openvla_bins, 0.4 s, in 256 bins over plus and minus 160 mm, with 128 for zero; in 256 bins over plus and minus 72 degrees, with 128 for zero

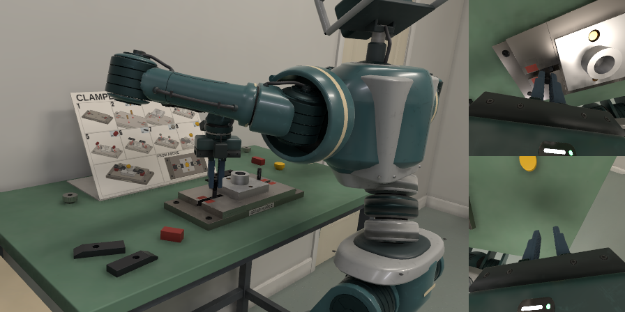R 300 -62 1458, -7 96 26, 29 -23 93, 26. L -49 69 1097, -7 96 26, 97 1 24, 11. Base. Camera 431, 7 -96 -26

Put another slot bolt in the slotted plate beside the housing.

128 128 128 128 128 128 59 134 127 134 128 128 128 0 128 128 128
